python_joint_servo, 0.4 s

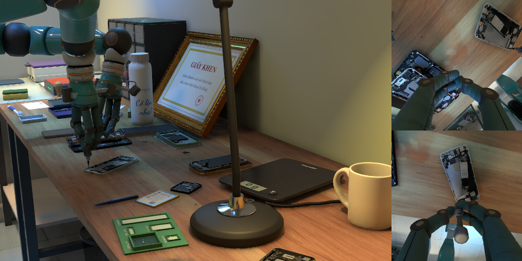R joints 126 51 -103 107 99 -66 154, 471 -76 66, 1 0 -100, 23 -97 0, 4, tips 0 -11 144, 12 10 146, -12 11 146. L joints 100 38 -64 66 -84 96 -89, 552 70 52, -28 -13 -95, -70 -65 29, 0, tips 0 5 145, 12 -3 147, -12 -5 146. Torso joints 386. Base. Camera 172 -1256 391, 43 87 -25, 90 -45 -2
right.servo_j([2.194, 0.896, -1.800, 1.866, 1.735, -1.143, 2.693])
right.gripper.move(0.004)
right.move_thumb(0.000, -0.011, 0.144)
right.move_index(0.012, 0.010, 0.146)
right.move_middle(-0.012, 0.011, 0.146)
left.servo_j([1.742, 0.660, -1.124, 1.145, -1.464, 1.668, -1.553])
left.gripper.move(0.000)
left.move_thumb(0.000, 0.005, 0.145)
left.move_index(0.012, -0.003, 0.147)
left.move_middle(-0.012, -0.005, 0.146)
torso.move(0.386)
base.move(0.000, 0.000, 0.000)

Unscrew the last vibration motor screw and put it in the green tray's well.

right.servo_j([2.173, 0.907, -1.766, 1.878, 1.717, -1.172, 2.068])
right.gripper.move(0.000)
right.move_thumb(0.000, 0.010, 0.134)
right.move_index(0.012, -0.005, 0.139)
right.move_middle(-0.012, -0.007, 0.138)
left.servo_j([1.747, 0.663, -1.122, 1.149, -1.463, 1.672, -1.549])
left.move_thumb(0.000, 0.003, 0.144)
left.move_index(0.012, -0.001, 0.146)
left.move_middle(-0.012, -0.004, 0.145)
torso.move(0.385)
